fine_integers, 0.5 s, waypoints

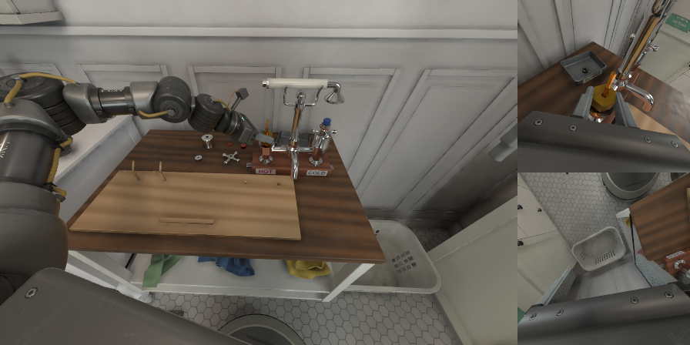R 471 -358 272, 0 0 -100, 0 100 0, 110. L 622 140 132, 54 -64 -54, -77 -64 0, 36. Base. Head 16 44. Camera 128 24 459, 69 20 -70, 28 -96 0
47112,-35827,27204,2,31368,29,11000,62175,13972,13163,22213,-10374,12183,3572,0,0,0,2786,7711

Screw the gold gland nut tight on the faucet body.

47213,-36003,27104,5,31381,45,11000,62469,14047,12824,13699,-17608,7525,2068,0,0,0,2781,7709
